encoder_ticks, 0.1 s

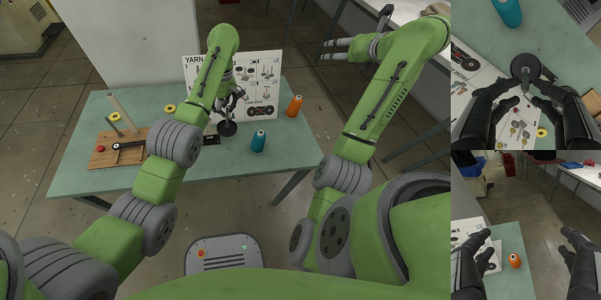R joints 35 4 83 54 51 -103 108, 622 -471 348, 83 -17 -53, -21 -98 -1, 116, tips 18 -66 147, 18 66 147, -18 66 146, -18 -66 147. L joints -27 43 53 14 56 -143 32, 598 -66 162, 0 -1 -100, -63 78 -1, 20, tips 18 18 146, 18 -18 146, -18 -18 146, -18 18 146. Torso joints 583. Base. Camera 103 -11 656, 53 -6 -85, -12 -99 0
2443,2091,2996,2660,2632,879,3279,116,18,-66,147,18,66,147,-18,66,146,-18,-66,147,1743,2539,2652,2213,2688,425,2408,20,18,18,146,18,-18,146,-18,-18,146,-18,18,146,583,0,0,2048

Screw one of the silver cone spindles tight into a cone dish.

2443,2092,2988,2668,2633,877,3280,117,18,-66,147,18,66,147,-18,65,147,-18,-65,147,1743,2505,2703,2197,2688,422,2727,20,18,18,146,18,-17,146,-18,-18,146,-18,17,146,585,0,0,2048
